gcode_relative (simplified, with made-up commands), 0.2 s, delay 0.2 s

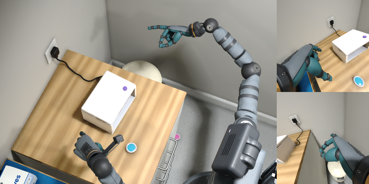R 491 -434 884, 33 71 -62, 92 -39 5, 39, tips 16 51 119, 22 56 125, 4 153 102, -9 30 78, -19 32 73. L 563 113 985, 1 -35 -94, -95 28 -11, 71, tips 15 12 123, 15 -105 124, 6 -44 74, -10 -40 66, -21 -39 60. Camera 228 535 2461, 16 -41 -90, -93 -38 1

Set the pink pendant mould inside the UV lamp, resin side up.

T1 G91 G1 X-19.9 Y-15.5 Z-8.7 A-5.9 B1.9 C2.2 S24.0
T2 G91 G1 X0.0 Y0.0 Z0.0 A0.0 B0.0 C0.0 S71.9
